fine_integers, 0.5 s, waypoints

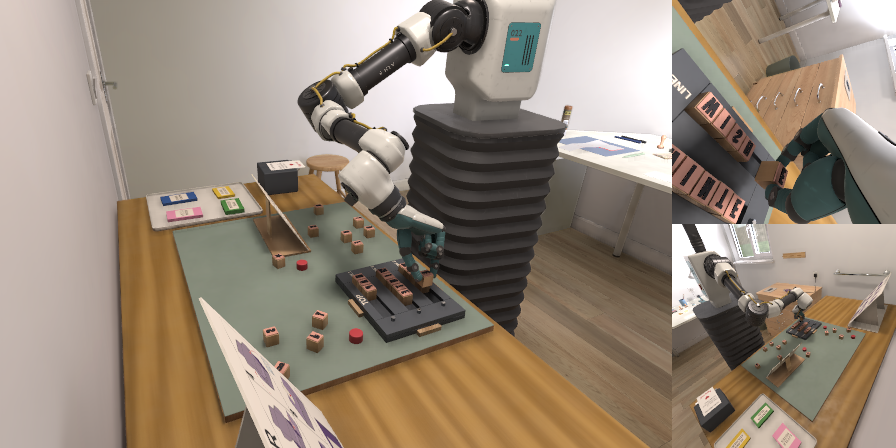R 382 -357 86, 47 7 -88, -15 99 0, 9, tips 15 30 124, 16 62 126, 6 45 63, -10 42 56, -22 42 51. Base. Camera 1021 -719 534, -86 25 -44, 27 96 2
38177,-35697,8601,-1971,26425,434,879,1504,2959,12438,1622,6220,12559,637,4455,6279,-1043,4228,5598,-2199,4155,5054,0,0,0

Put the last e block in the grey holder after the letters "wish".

37721,-34033,6712,-2175,26423,568,0,1675,4466,11976,1822,4724,12070,636,4464,6281,-1065,4248,5581,-2159,4156,5042,16,-8,2
